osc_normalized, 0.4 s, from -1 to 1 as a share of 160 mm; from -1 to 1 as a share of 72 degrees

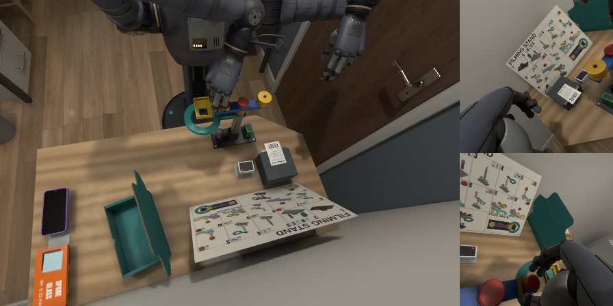R 405 -5 265, 0 -2 -100, 78 -62 1, 32, tips 15 23 124, 24 70 126, 6 71 126, -10 40 61, -22 40 55. L 379 300 333, 0 0 -100, -94 34 0, 56, tips 15 -11 124, 24 -82 126, 6 -82 125, -10 -40 66, -21 -39 60. Base. Camera 750 -140 784, -33 20 -92, 24 96 12

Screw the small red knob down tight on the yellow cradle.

[-0.001, -0.002, 0.001, 0.002, 0.014, 0.600, 0.31, 0.000, 0.000, 0.000, 0.000, 0.000, 0.000, 0.000, 0.000, 0.000, 0.001, -0.002, 0.014, 0.005, -0.008, 0.017, 0.000, 0.000, 0.000, 0.000, 0.000, 0.000, -0.18, 0.000, 0.000, 0.000, 0.000, 0.000, 0.000, 0.000, 0.000, 0.000, 0.000, 0.000, 0.000, 0.000, 0.000, 0.000, 0.000, 0.000, 0.000]
